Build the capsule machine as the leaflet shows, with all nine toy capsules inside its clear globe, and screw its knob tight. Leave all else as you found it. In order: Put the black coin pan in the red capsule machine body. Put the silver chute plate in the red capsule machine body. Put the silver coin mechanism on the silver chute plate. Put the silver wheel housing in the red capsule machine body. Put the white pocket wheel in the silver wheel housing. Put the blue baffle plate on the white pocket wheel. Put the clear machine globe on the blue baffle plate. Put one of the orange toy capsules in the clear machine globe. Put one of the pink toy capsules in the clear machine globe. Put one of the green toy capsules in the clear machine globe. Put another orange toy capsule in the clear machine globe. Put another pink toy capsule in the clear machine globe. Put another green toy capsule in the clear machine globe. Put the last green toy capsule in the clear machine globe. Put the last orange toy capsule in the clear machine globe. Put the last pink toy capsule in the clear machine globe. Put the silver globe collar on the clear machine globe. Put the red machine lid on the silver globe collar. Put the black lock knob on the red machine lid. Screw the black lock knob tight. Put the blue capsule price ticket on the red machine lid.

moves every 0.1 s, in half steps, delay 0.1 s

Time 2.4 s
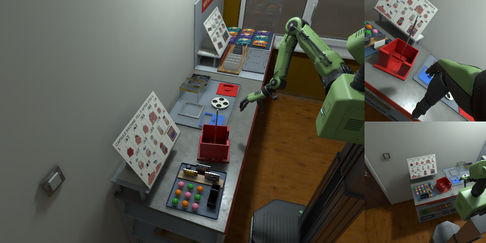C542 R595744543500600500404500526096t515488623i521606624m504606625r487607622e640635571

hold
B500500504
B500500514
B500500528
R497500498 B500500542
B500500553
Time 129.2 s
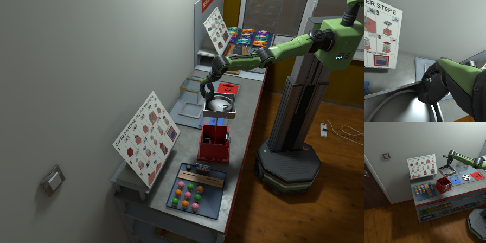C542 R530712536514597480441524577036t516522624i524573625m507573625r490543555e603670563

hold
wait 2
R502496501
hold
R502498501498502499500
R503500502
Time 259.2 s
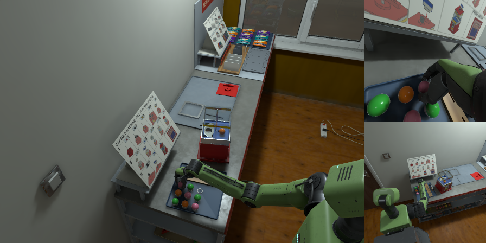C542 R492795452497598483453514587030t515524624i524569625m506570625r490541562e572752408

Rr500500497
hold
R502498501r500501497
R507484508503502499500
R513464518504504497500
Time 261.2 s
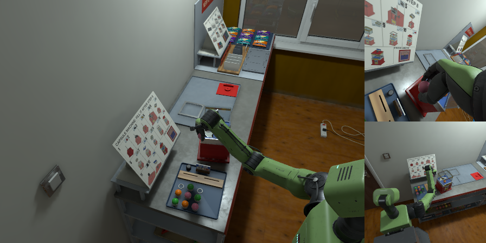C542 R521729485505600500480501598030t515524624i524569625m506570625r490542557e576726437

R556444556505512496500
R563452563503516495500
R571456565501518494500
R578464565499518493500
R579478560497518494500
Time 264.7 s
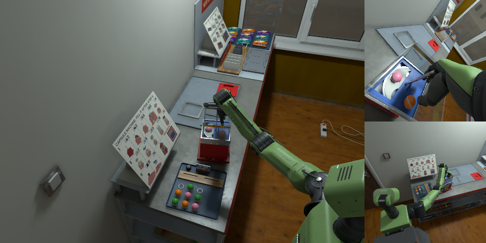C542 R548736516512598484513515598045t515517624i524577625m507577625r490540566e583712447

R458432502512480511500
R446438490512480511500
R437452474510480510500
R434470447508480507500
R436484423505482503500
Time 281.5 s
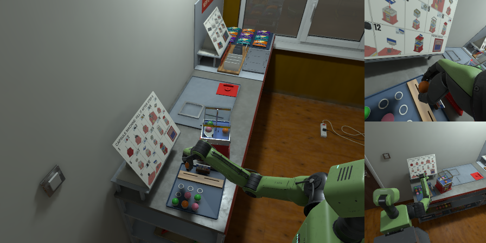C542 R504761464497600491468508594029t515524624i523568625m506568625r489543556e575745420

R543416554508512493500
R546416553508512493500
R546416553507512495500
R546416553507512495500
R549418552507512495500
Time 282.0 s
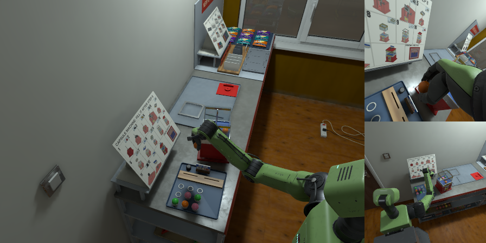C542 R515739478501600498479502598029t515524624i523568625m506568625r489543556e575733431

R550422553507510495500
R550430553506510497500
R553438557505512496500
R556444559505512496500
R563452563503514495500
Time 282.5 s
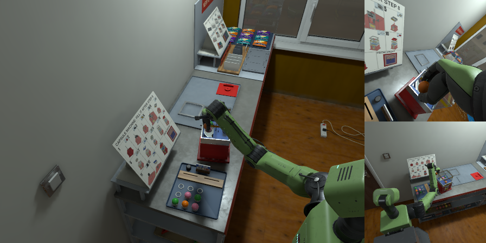C542 R529721493505600503489498599029t515524624i523568625m506568625r489543556e579721441

R571458565501516494500
R577468564498518492500
R575482558495518493500
R563516551491518492500
R546548544486516492500
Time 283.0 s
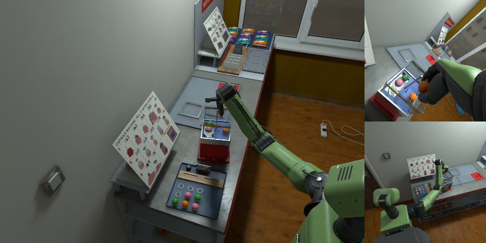C542 R547715509511599498504502600029t515524624i523568625m506568625r489543556e586711448

R524572534483514493500
R508580527487510495500
R497574517489508499500
R494562510491506500500
R493546508495504502500
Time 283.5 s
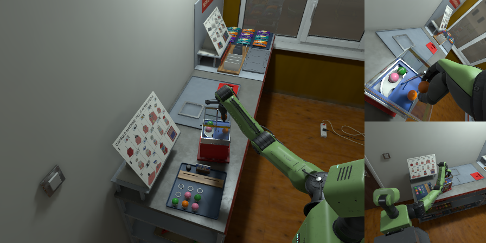C542 R550734515514598484514514598029t515524624i523568625m506568625r489543556e585712447

R494534506497502501500t501509499i500496499m500496499
R496518503t500503500i500498500m500499500
Rt500499500i500501500m500501500
Rt500498500i500502500m500502500
Rt500497500i500504500m500503500
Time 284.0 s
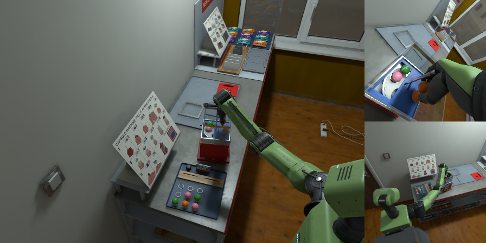C542 R549738516513598482515516598033t515522624i524569626m506570626r489543556e584713447

Rt500496500i500504500m500504500
Rt500495500i500507500m500507500r500498504
Rr501499505
Rr501499505
Rr500499506
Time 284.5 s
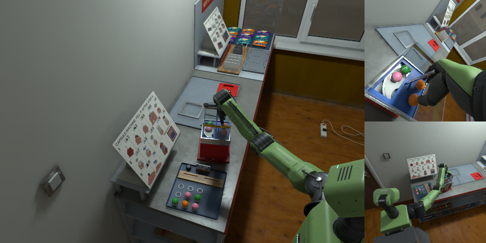C542 R549738516513598482515515598046t515516624i524577626m506577626r490541560e584713447

Rr500499505
hold
Rr500500502
hold
hold
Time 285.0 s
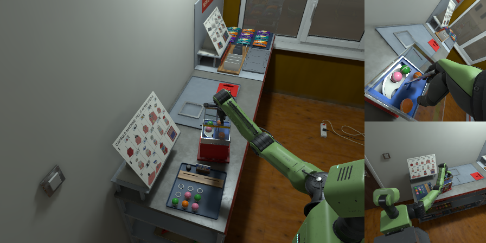C542 R549738516513598482515515598046t515516624i524577626m506577626r490540566e584713447

hold
hold
hold
hold
hold
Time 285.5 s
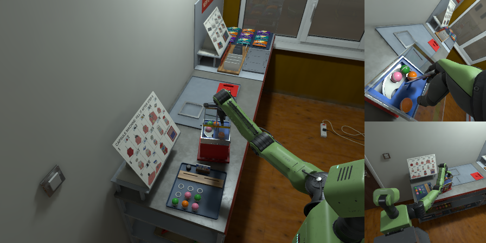C542 R549738516513598482515515598046t515516624i524577626m506577626r490540566e584713447

hold
hold
hold
R491482500503496504500
R481462501506492506500
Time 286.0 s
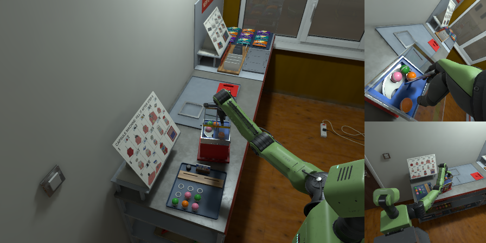C542 R549737516513598483514515598046t515516624i524577626m506577626r490540566e584712447

R469442503510486510500
R460432503512482511500
R447438493512480511500
R436452475512482511500
R432470450509484508500
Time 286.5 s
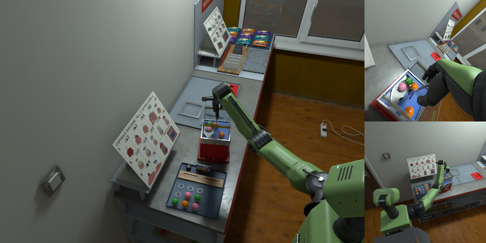C542 R537723515505600494498506600046t515516624i524577626m506577626r490540566e579709446

R435484427504486505500
R443496413501486503500
R451502408499486502500
R457518414499488502500
R462532421497490501500
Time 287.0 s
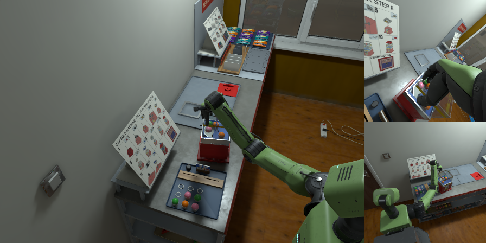C542 R523722493503600498486503599046t515516624i524577626m506577626r490540566e574719439

R461552426497490501500
R462566428497490501500
R463574431497488501500
R466576433495488502500
R469578432495488502500
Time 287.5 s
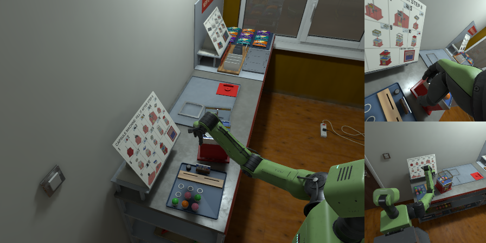C542 R514739475502600495476505597046t515516624i524578626m506577626r490540566e573733430

R472580432494488503500
R472580432494488506500
R474580432494488506500
R476580432493488505500
R477580430492488507500
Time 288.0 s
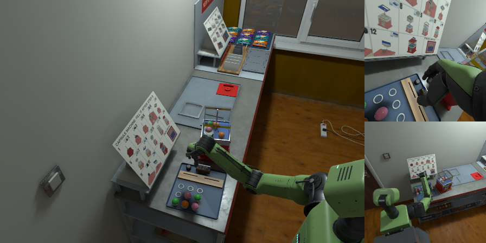C542 R507760457499600490465509593046t515516624i524578626m506577626r490540566e577748418

R477580430492488507500
R481578432492488507500
R484568438493488508500
R486560447494490506500
R488546456494492506500
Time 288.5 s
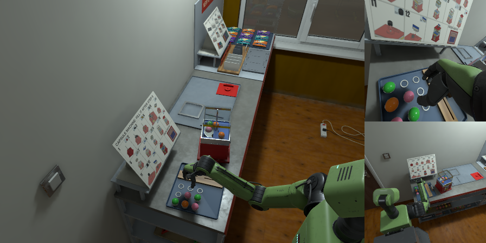C542 R502779441494598483455512588046t515516624i524578626m506577626r490540566e581758406

R491536467495494504500
R495520481
hold
hold
hold
R500516500
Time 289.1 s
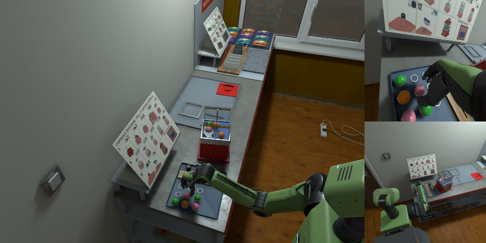C542 R501784436493598481452513587046t515516624i524578626m506577626r490540566e582760402

R500534500
R500544500499500502500
R498542499
R500536500
R500526500
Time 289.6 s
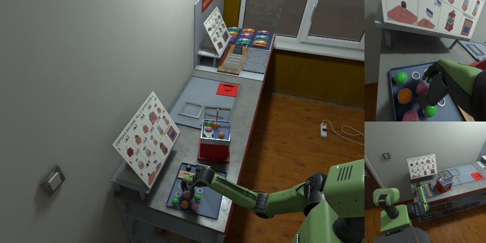C542 R501793436492598480452514586046t515516624i524578626m506577626r490540566e585762400

R500514500500500500500
hold
hold
Rt500504500i500495500m500495500
Rt500505500i500494500
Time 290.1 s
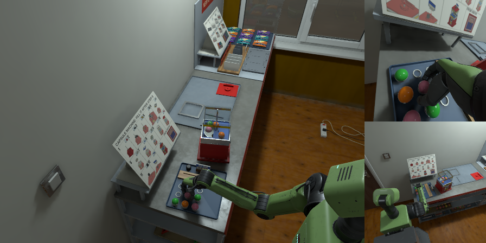C542 R501795436492598480452514586045t515517624i524576626m506576626r490540566e585762400

Rt500505500i500494500m500494500
Rt500505500i500494500m500494500
Rt500504500i500494500m500494500
Rt500504500i500494500m500494500
Rt500503499i500498499m500498499
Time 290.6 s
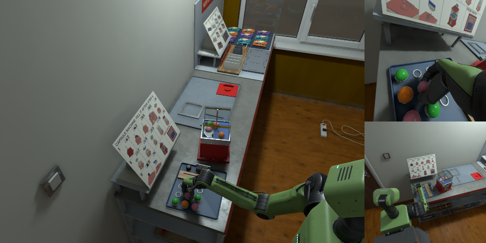C542 R501795436492598480452514586031t515522625i524568626m506568626r490540566e585762400

Rt501507498i499497498m500497498r500500498
Rt501512497i499495498m500496497r500500497
Rt501512497m500495498r500500497
Rt501511498r500500497
Rr500500497
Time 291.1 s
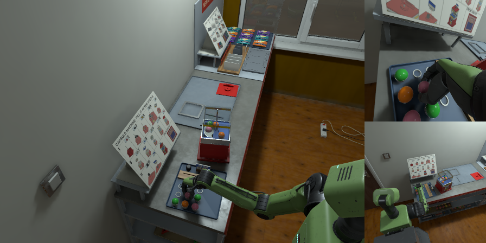C542 R501795436492598480452514586030t515524624i524568625m506568625r490540563e585762400

Rr500500497
Rr500501497
hold
R500498500r500501497
R506486510503502499500
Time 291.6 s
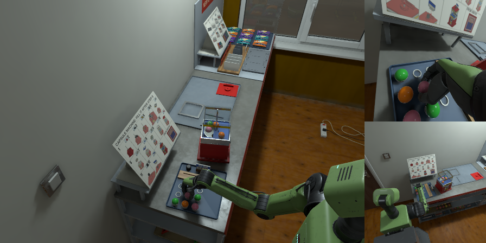C542 R501795436492598480452514586030t515524624i524568625m506568625r490541558e585762400

R512468523504504497500
R520448539506508497500t500511498r500501499
R524432550509510496500
R530420558512510495500
R532416561513512493500
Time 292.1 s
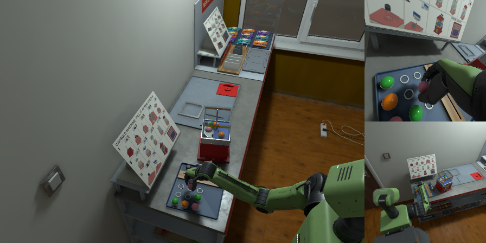C542 R506781447494599487458509590030t515524624i524568625m506568625r490543556e586758409

R534414562513512493500
R535414561513512493500
R536414559513512493500
R536414559512512495500
R537414560512512495500
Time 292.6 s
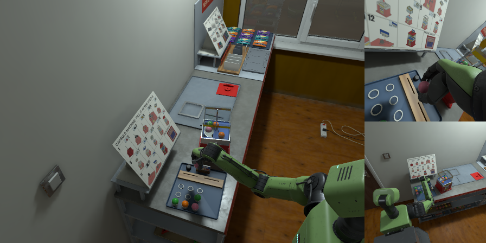C542 R515759463498600499469500595030t515524624i524568625m506568625r490543556e585749422

R540414559512512495500
R541414557514512496500
R541414557514512496500
R543416558511512497500
R546418558511514497500
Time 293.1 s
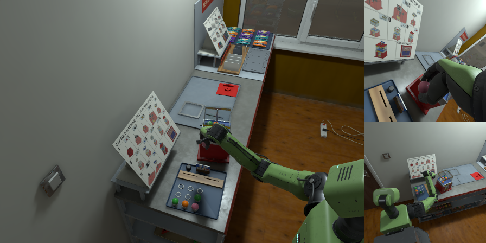C542 R526736479502599510479490597030t515524624i524568625m506568625r490543556e586737434

R546426558509514496500
R547434559509514496500
R552446563506514494500
R559458567504516493500
R564470570498520492500
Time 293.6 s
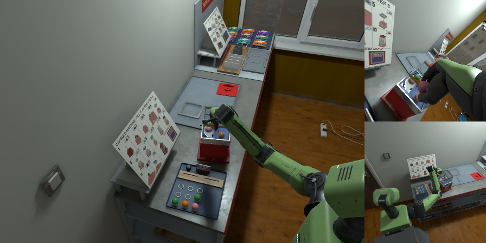C542 R539720495508598516492485599029t515524624i524568625m506568625r490543556e589724443

R567482569493522492500
R553506562486522492500
R534530554480518495500
R514550545476516498500
R502564538475512500500
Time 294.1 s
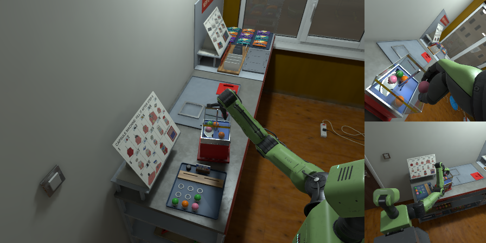C542 R550724510515599498509500600029t515524624i524568625m506568625r490543556e589716447

R495566529479510500500
R494560522483506502500
R496546516487504502500
R496534511492504502500t501508498i499496499m500496499
R497518505t500503500i500499500m500499500
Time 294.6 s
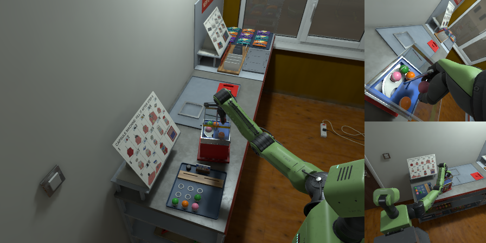C542 R549738515513597482515516598030t515524624i524568625m506568625r490543556e584712447

Rt500499500i500501500m500501500
Rt500498500i500502500m500502500
Rt500497500i500503500m500503500
Rt500496500i500504500m500504500
R500500500t500495500i500506500m500506500r500498504
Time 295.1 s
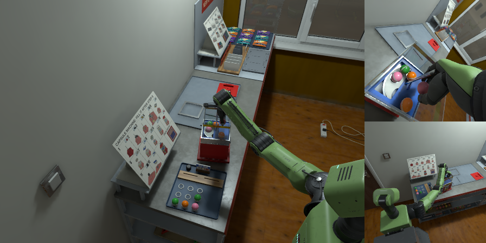C542 R549738515513598482516516598037t515520624i524572625m506572625r490543556e584713446

Ri500505500m500505500r500499505
Rr500499505
Ri500502500r500499506
hold
hold
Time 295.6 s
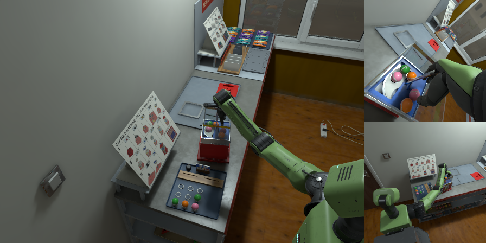C542 R549739516513598482515516598046t515516624i524577625m506577625r490540565e584713446

Rr500500501
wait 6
R494480499503496502500
R487458499509494505500
R479432500513490510500
R474418501516486512500
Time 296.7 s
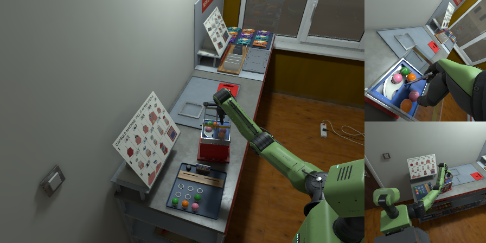C542 R547733516511598487512512599046t515516624i524577625m506577625r490540566e584711447

R469412494519484511500
R465418480519484511500
R458444456515484506500
R453478432510486503500
R450512417504486500500
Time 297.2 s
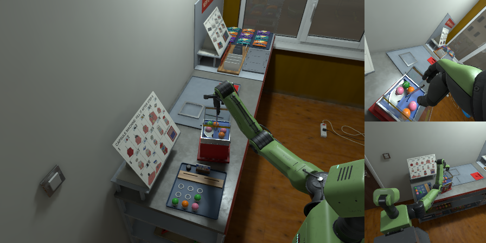C542 R538714510504600503497497600046t515516624i524577625m506577625r490540566e581713446

R453532412503488499500
R458546412500488500500
R462552417500488500500
R466560421497488501500
R469570425496488500500
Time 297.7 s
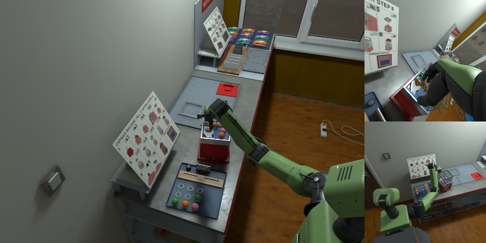C542 R527724488503600506486494599046t515516624i524577625m506577625r490540566e580728438

R471576424494488499500
R474576424493488501500
R477576423491488500500
R479576422490488501500
R482576421490488501500
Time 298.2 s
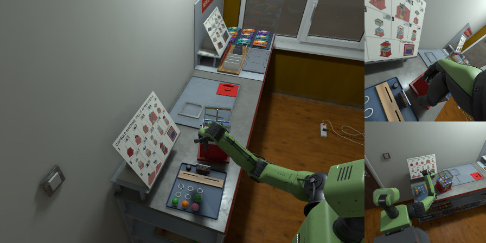C542 R521744468503600500475500597046t515516624i524577625m506577625r490540566e582743427

R484578422489486503500
R483580424489486503500
R482580426488486505500
R484580427488486505500
R485580429490484506500
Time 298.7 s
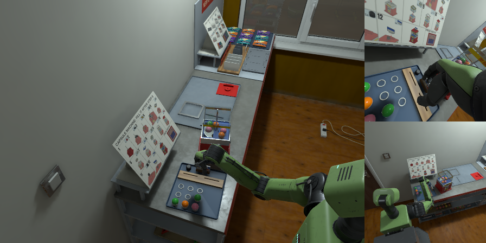C542 R517765448501600491464508593046t515516624i524577625m506577625r490540566e587756413

R488574436492486507500
R490566444492488507500
R491552454493490505500
R494538467494492503500
R495520481
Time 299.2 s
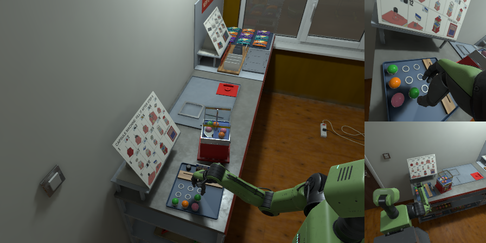C542 R514782434497599484453513587046t515516624i524577625m506577625r490540566e592763402

R498508492
hold
hold
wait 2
R499498502
hold
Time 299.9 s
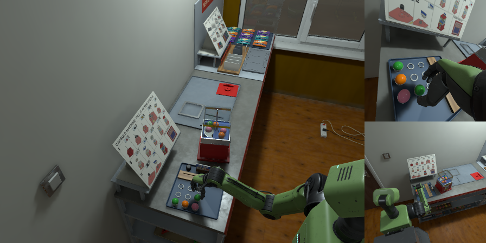C542 R514784432497598483452513587046t515516624i524577625m506577625r490540566e593764401

hold
hold
R500516500
R500534500499500502500
R498544499
R500542500499500502500
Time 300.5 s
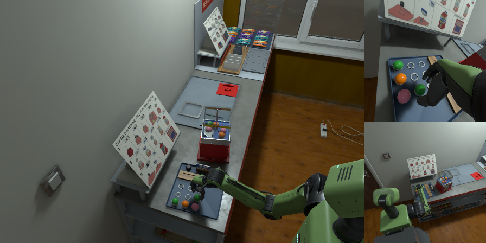C542 R513788432496598483452514587046t515516624i524577625m506577625r490540566e594765400

R500536500499500502500
R500528500
hold
R500504500
hold
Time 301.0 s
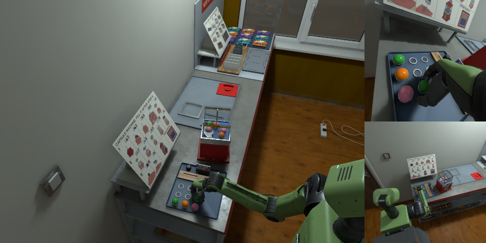C542 R513795432495598482452514586046t515516624i524577625m506577625r490540566e596765399

Rt500505500i500495500m500495500
hold
Rt500505500i500495500m500495500
Rt500504500i500495500m500499500
Rt500504500i500495500
Rt500504500i500495500m500501500
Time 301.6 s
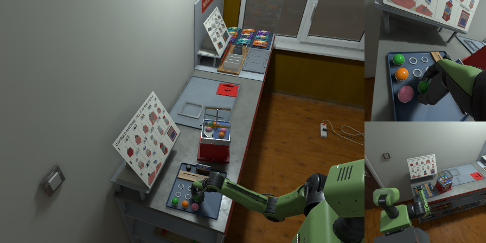C542 R513795432495598482452514587034t515522624i524570625m506572625r490540566e596765399

Rt500504500i499500500
Rt501503499i499499499m500497499
Rt501505499i499497499m500496499r500500497
Ri500495499
Rt500506499r500500497
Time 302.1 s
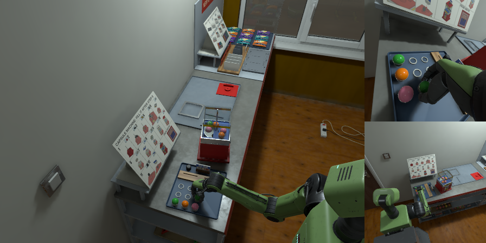C542 R513795432495598482452514587031t515524624i524569625m506571625r490540564e596765399

Rr500500497
Rt500507498i499496499m500497499
Rr500500497
Rt501507499r500501497
R502492505
